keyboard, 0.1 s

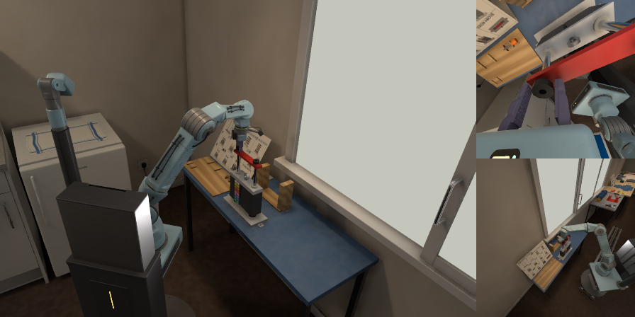R 36 776 1420, 0 100 -1, 29 -1 -96, 40. Base. Camera 1108, 2 50 86, 100 -3 0

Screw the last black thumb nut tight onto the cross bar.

> a1 w1 x40
